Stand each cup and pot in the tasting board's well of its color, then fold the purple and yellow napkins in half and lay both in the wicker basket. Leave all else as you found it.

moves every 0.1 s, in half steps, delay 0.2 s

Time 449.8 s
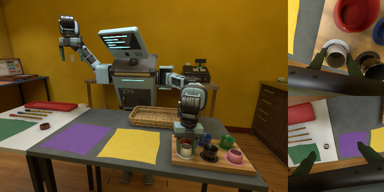C515 R387505481500600499599500488110e363475550 L546597384501600500600499494053e569538458

R463504508494494494500e483518522
R455506511494492494500e478522525
R447510513494490494500e470530528
R439516516494488490500e467538530
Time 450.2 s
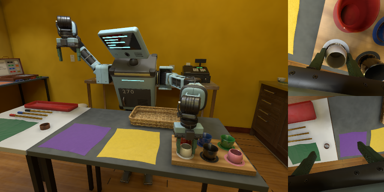C515 R380506482504600496600495493110e359479554 L546597384501600500600499494053e569539458

R434524519493486488500e463546532
R430532519491482489500e460552534
R430540519491478489500e458560530
R433550517490474487500e459568525
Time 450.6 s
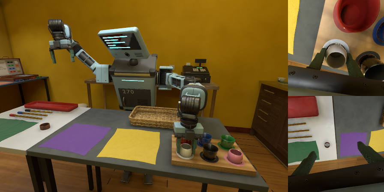C515 R368510486512599492599488502110e351489561 L546597384501600500600499494053e569539458

R436560513489472486500e459576518
R442570509489468486500e460586515
R454580502487462487500e463588504
R467588492486456485500e467592496
